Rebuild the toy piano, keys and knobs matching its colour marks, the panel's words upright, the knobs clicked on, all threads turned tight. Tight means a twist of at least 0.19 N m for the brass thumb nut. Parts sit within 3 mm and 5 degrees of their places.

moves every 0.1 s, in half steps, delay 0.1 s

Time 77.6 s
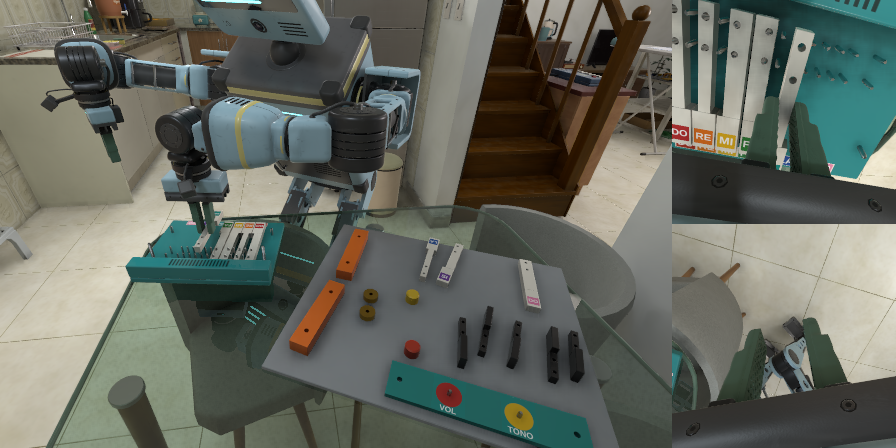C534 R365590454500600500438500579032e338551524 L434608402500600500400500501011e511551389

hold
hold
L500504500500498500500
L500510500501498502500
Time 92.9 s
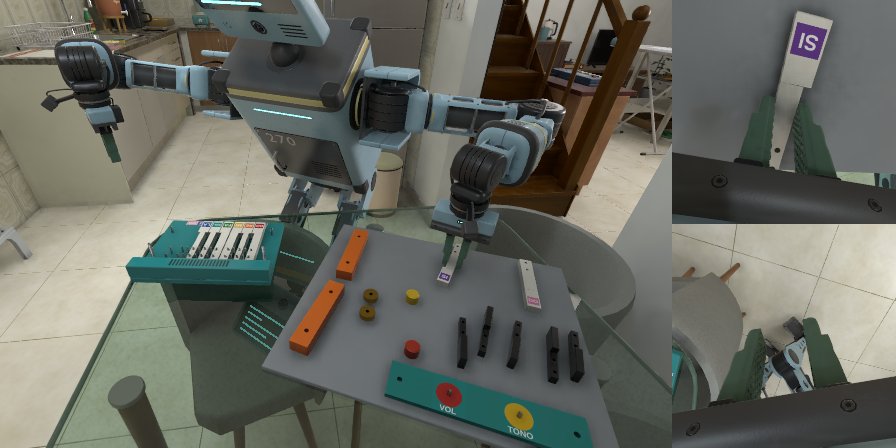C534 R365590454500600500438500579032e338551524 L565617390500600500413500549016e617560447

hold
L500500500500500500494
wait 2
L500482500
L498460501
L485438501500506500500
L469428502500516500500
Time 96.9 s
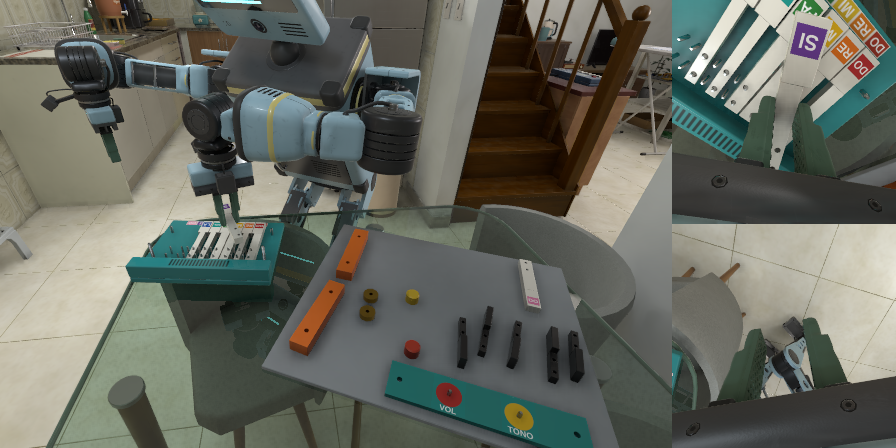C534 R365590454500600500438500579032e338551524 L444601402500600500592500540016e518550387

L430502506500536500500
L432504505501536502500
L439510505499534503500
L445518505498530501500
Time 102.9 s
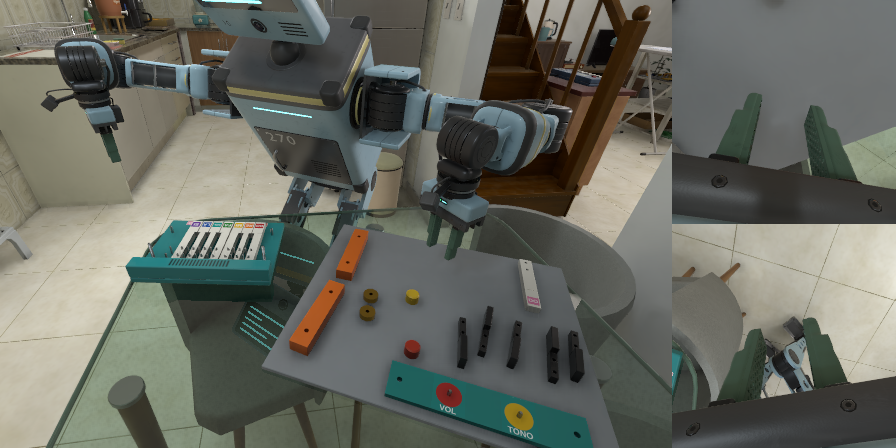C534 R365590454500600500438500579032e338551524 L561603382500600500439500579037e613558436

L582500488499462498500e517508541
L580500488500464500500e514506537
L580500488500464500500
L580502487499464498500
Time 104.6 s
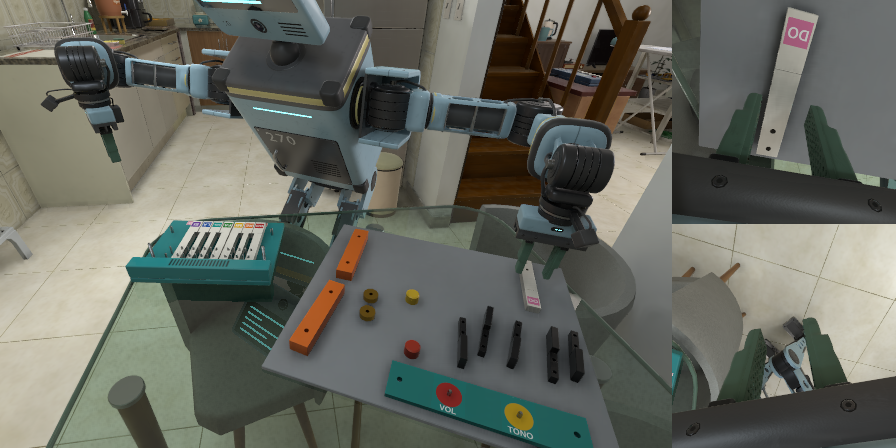C534 R365590454500600500438500579032e338550525 L598612376500600500405500532037e618560451

L502526499
L500516500
hold
hold
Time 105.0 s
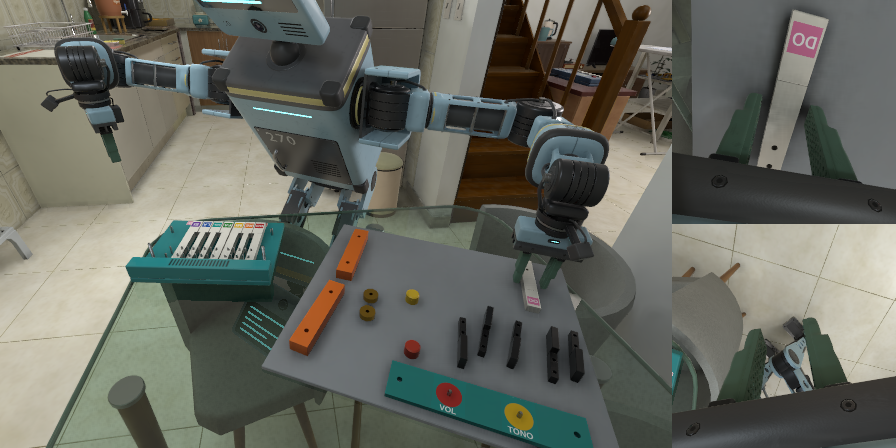C534 R365590454500600500438500579032e338550525 L599616376500600500405500532037e618560451

L500500500500500500480
hold
hold
hold
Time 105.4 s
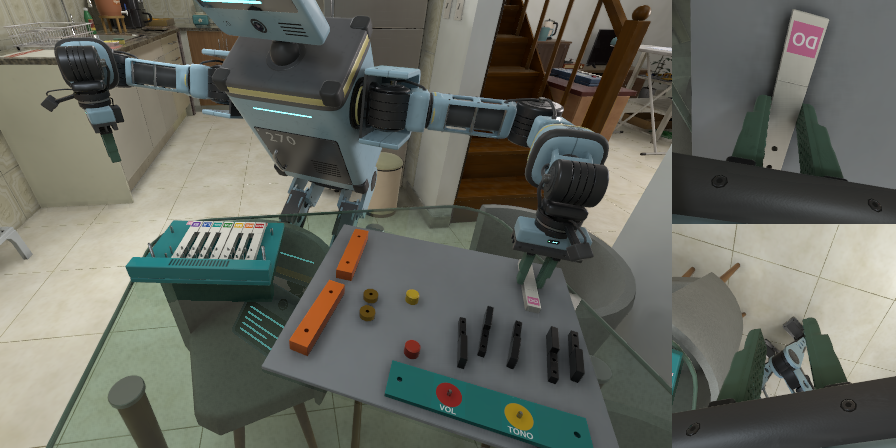C534 R365590454500600500438500579032e338550525 L599616376500600500405500532022e618560451

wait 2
L500482500500500500493
L496460501500502500504
L482440502500508500500e500506494
L463430504500516500500
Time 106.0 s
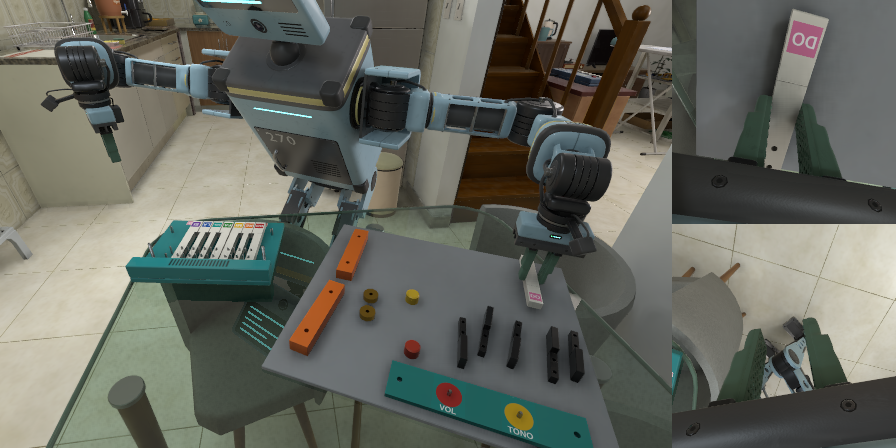C534 R365590454500600500438500579032e338550525 L597609376500600500406500534022e618560450

L441446507500526500500
L424472512502534499500
L416490513502538499500
L413498512501538502500
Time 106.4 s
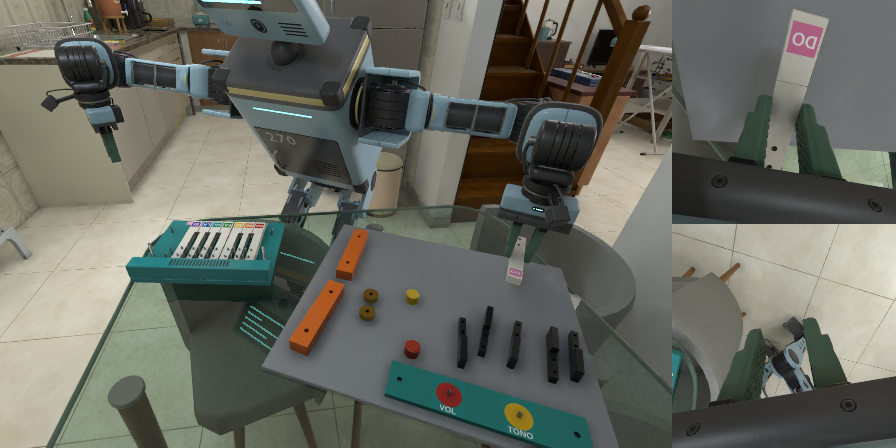C534 R365590454500600500438500579032e338550524 L582601378501600500417501556022e617559446

L413500512501538502500
L416500513501538502500
L416500513501536502500
L416500513501536502500
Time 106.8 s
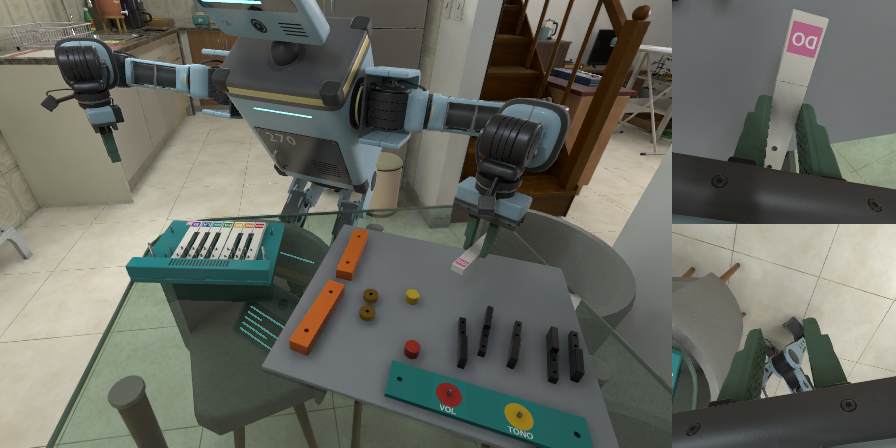C534 R365590454500600500438500579032e338550524 L563601381500600500436500577022e614558438

L415500511500538500500
L415500511500538500500
L414500513501538502500
L414500513501538502500
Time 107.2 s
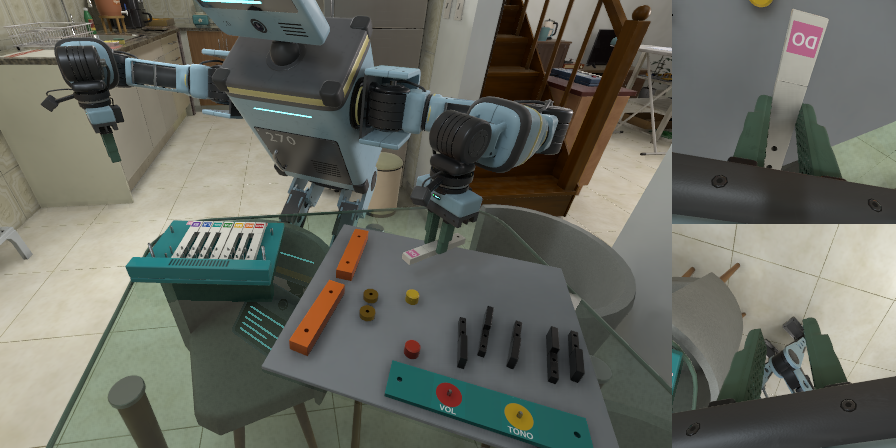C534 R365590454500600500438500579032e338550524 L546601384500600500458500591022e608557426

Re502500499 L415498511501536502500e461488439
L415500511500536500500
L416500513498538501500
L416502513501538502500e447486440
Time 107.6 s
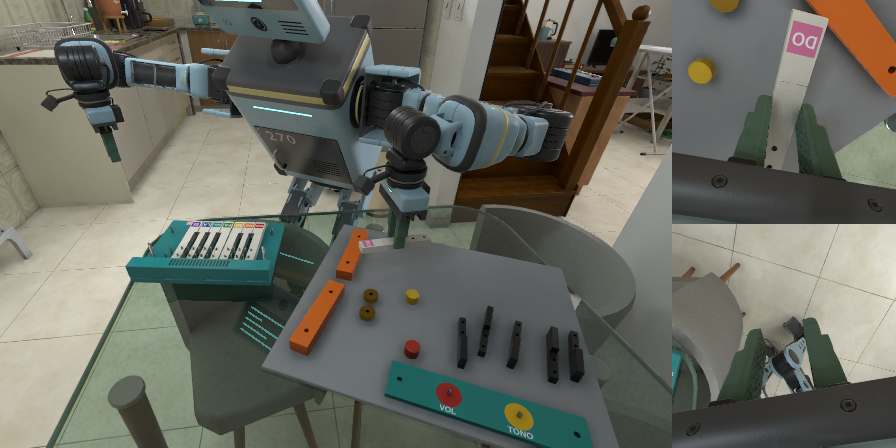C534 R365590454500600500438500579032e338550524 L525601387500600500489500599022e598555412

L415498511501538502500
L415498511500536500500
L416500513500536500500
L416500513501538502500
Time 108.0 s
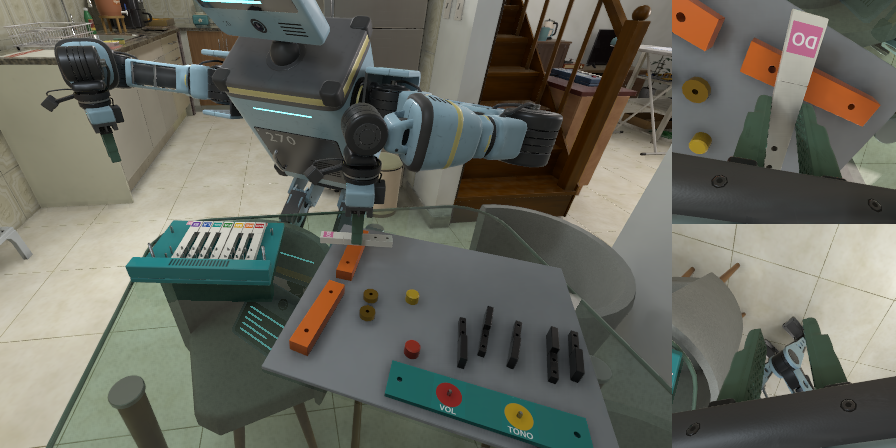C534 R365589454500600500438500579032e338551524 L509601390500600500514500599022e583552399

L415500511499538503500
L415500511498538501500e419490459
L416500513500538500500e417488464
L416500513501536502500e417492470
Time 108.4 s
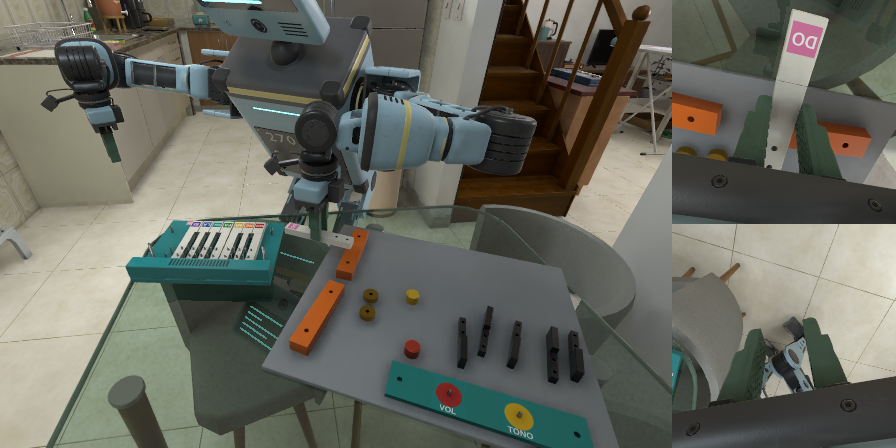C534 R365589454500600500438500579032e338551524 L490601393500600500542500591022e565550390

L416500513501536502500
L415500511500538500500
L415500511498538501500
L416500513499538503500
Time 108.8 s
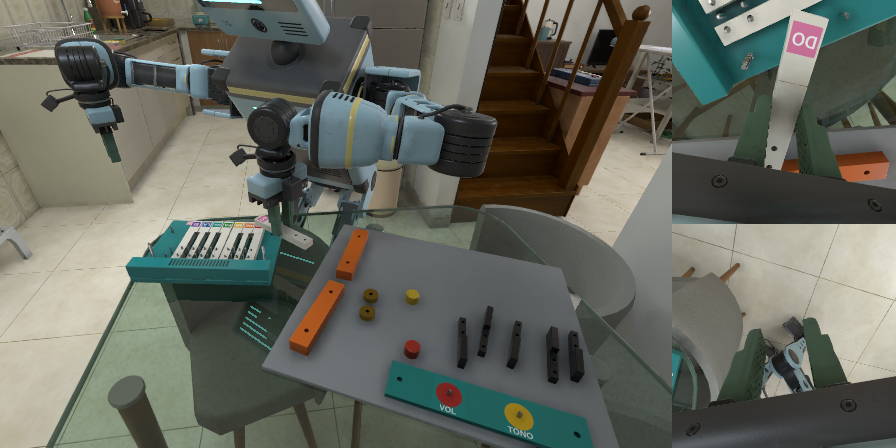C534 R365590454500600500438500579032e338551524 L469601396500600500568500573022e546550386

L416500513501538502500
L413500512500536500500e416492500
L415500511500536500500
L416500513499538503500
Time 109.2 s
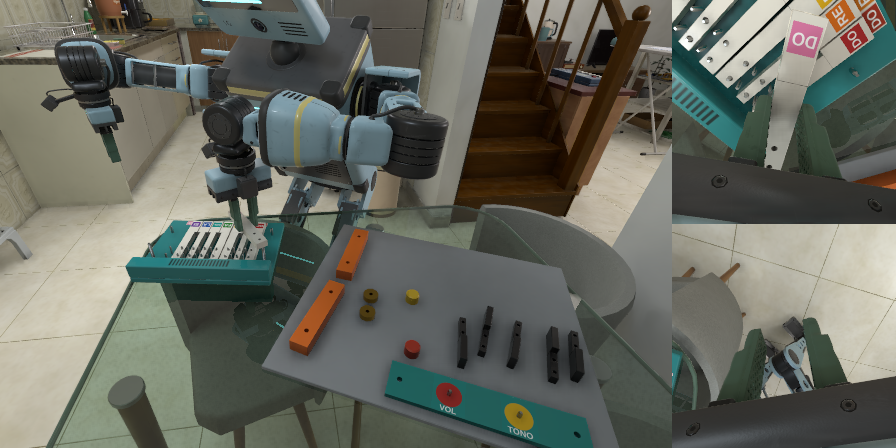C534 R365589454500600500438500579032e338550524 L453601399500600500584500554022e527549386

L416500513499538503500
L415500511500538500500
L416502513500536500500
L420504512499536503500
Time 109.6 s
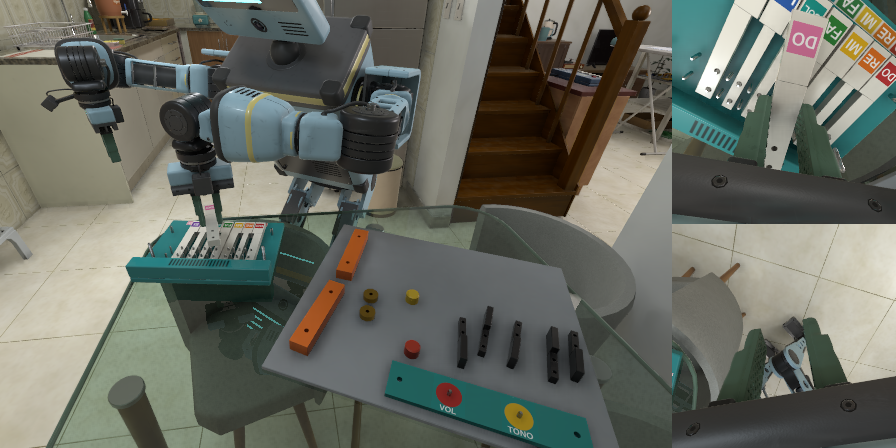C534 R365590454500600500438500579032e338550524 L432601402500600501597500524022e508550390

L426510512499534503500
L434518509500530500500
L452528507500520500500
L474532504499510503500
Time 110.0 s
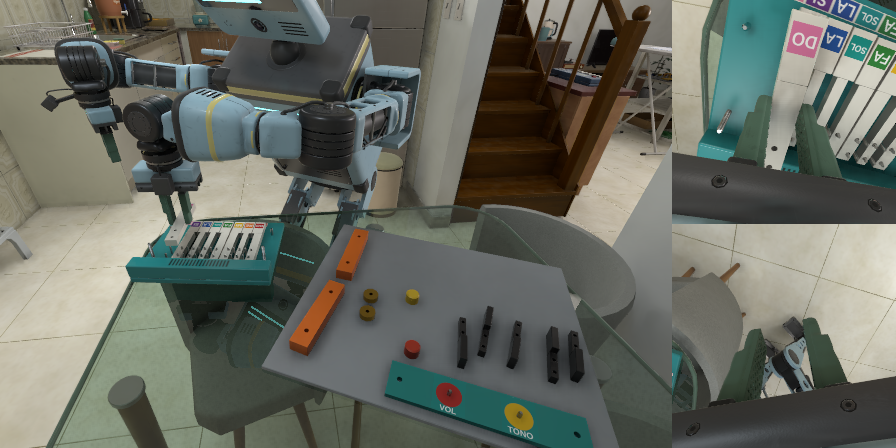C534 R365590454500600500438500579032e338550524 L418604404500600501600500503022e495553396

L490522501499504503500
L497506499500502500500
L500500500
hold
